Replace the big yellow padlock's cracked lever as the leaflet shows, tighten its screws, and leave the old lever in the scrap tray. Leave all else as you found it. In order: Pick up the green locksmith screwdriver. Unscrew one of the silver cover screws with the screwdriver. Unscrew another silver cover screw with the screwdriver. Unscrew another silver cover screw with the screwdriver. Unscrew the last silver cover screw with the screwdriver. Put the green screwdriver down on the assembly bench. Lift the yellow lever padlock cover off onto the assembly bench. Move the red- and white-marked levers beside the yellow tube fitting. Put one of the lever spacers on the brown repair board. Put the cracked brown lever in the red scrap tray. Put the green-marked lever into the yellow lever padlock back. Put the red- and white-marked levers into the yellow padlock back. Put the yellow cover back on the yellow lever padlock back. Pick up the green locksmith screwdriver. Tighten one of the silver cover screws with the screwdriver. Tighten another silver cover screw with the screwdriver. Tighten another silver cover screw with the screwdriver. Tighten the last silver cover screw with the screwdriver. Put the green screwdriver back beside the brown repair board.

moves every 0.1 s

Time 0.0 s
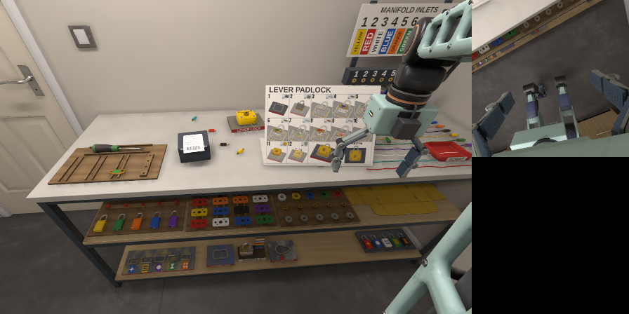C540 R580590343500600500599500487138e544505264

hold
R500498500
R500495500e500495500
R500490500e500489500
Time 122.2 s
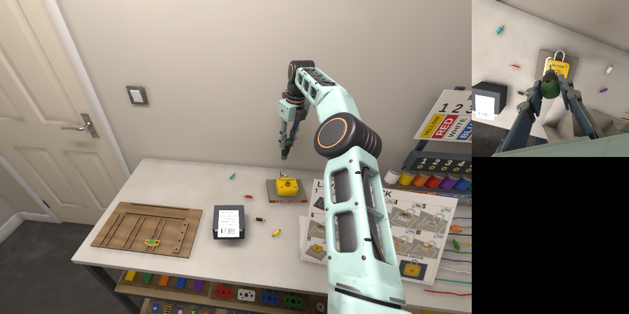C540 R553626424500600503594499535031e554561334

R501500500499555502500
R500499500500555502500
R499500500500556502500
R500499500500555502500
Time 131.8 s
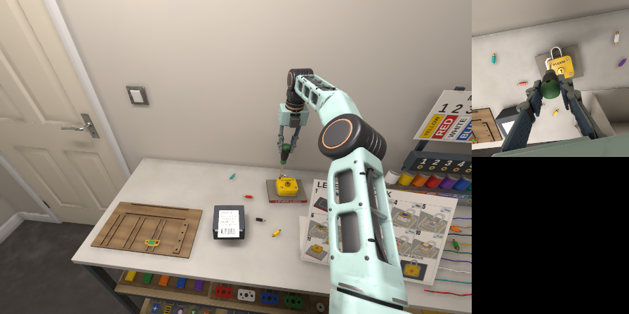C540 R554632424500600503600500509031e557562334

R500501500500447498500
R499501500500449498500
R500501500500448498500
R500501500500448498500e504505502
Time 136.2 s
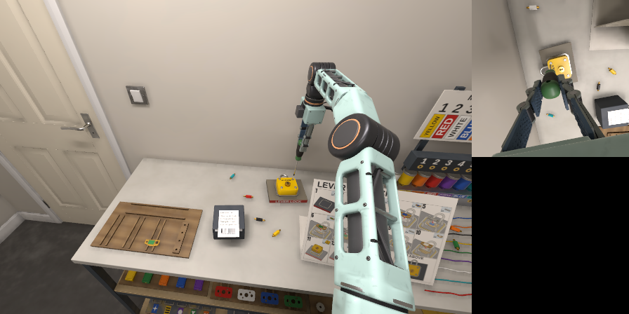C540 R569627423500600505501505400031e561561332

hold
hold
hold
R500509500500502500500
R501517500500504500500
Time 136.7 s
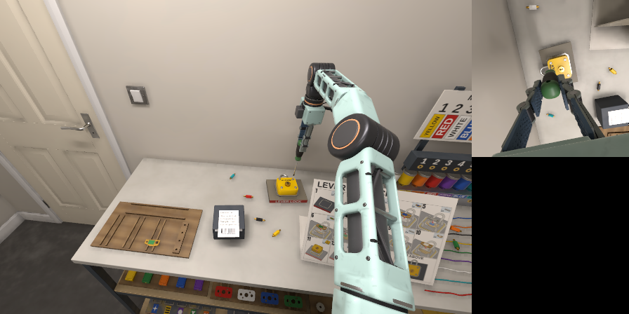C540 R569628423501600505500505400031e561561332

R501515499
R500509499500497500500
R500504499500478499500
R500502500499457498500
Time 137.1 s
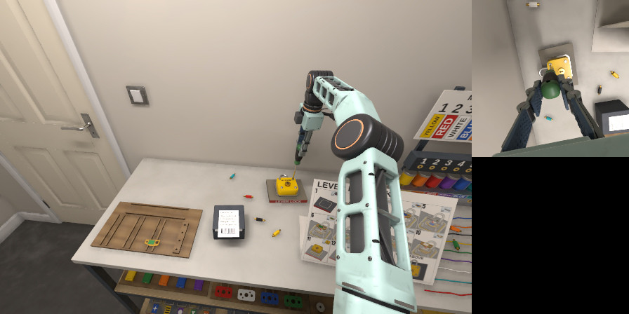C540 R569633423500600505512505401031e562561332

R500502500499448497500
R500502500499446497500
R500502499499445497500
R501502499499446497500
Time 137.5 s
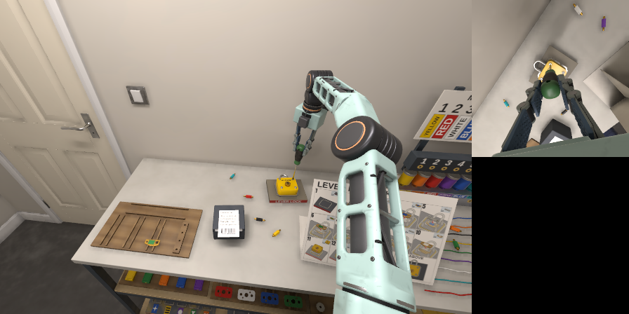C540 R569633423501600505580502439031e563562332

R500502499499446497500
R501502500499446497500
R501502500499445497500
R501502499499446497500e506505499
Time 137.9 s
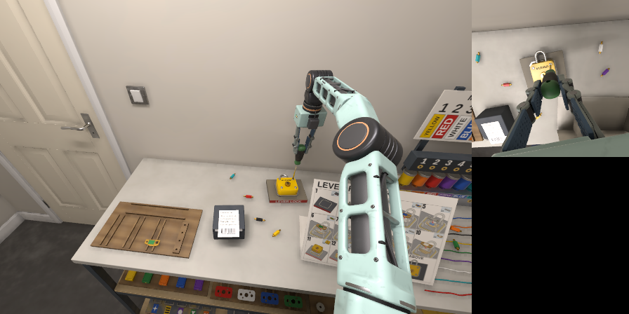C540 R569632423501600505599499516031e564563332

R500502499499446497500
R501502500499446497500
R501502500499445497500
R501502499499446497500
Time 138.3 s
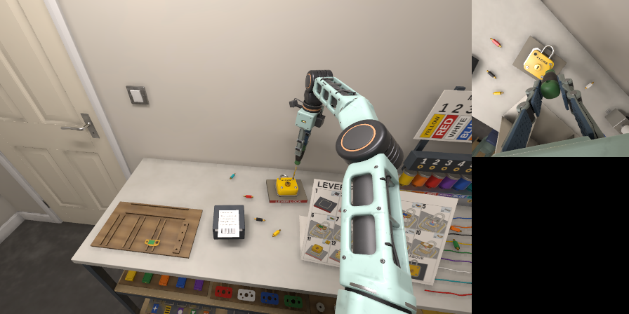C540 R569632423501600505555496583031e566564332

R501502499499446497500
R501502499499446497500
R500502500499446497500
R500502500499446497500e504505500
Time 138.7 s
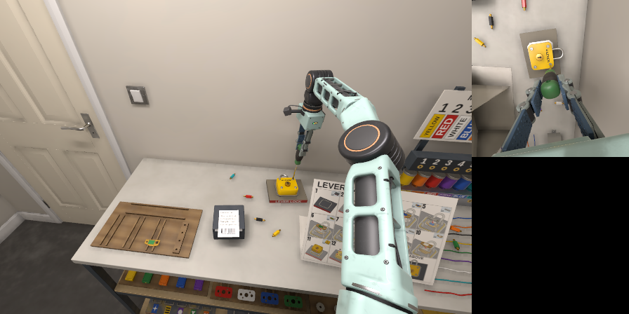C540 R569632423501600505478496597031e567565332

R500502500500445497500
R501502499500449497500
R501501500500473499500
R501498500499497500500
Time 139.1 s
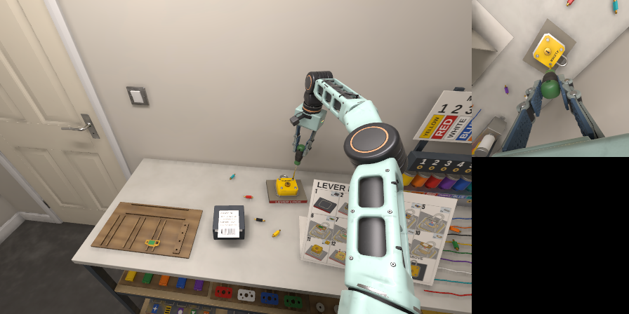C540 R569633423501600505423497563031e569566332

R500489500499505500500
R499480499500507499500
R500484500501525500500
R501494500500545502500
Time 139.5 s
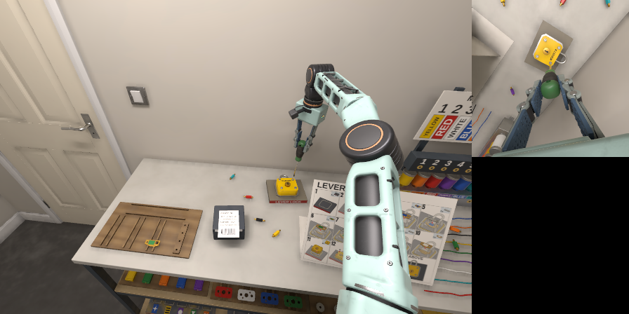C540 R569627423502600505437497578031e566564332

R500500500500553503500
R499500500500555503500e498502500
R500499500500555503500
R501500500500555503500
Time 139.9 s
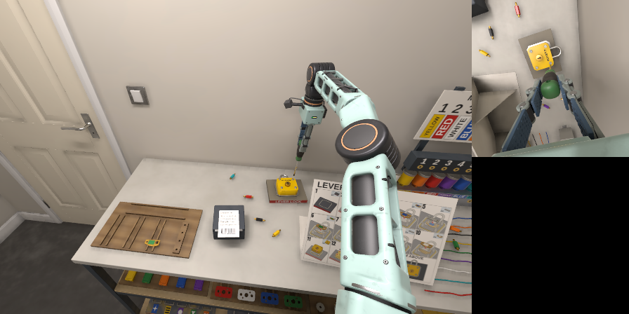C540 R569627423501600504514496599031e565564333

R500501500500555503500
R499500500501555502500
R500499500500554502500
R500499500500554503500
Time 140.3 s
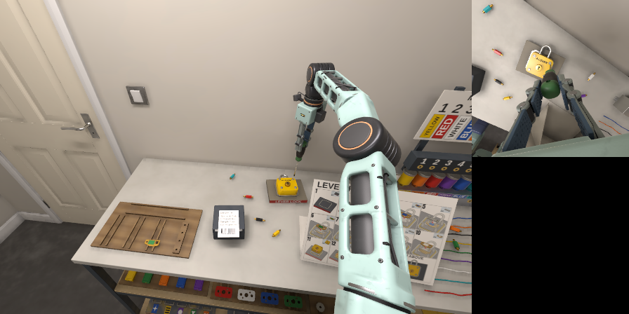C540 R569627423501600504582497557031e563563333

R500500500500556503500
R501500500501556503500
R500500500501555503500e503498499
R500500499500555503500
